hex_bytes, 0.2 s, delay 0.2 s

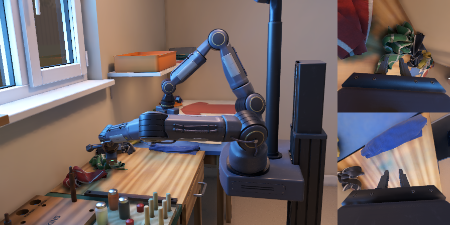R -29 460 1566, -8 100 2, 82 8 -57, 28. L -281 543 1431, -13 71 69, -14 -70 70, 30. Base. Camera 1353, -1 23 97, 100 4 0

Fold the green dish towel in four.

800800800800800800BFA7FB806848800800800B9E800800800
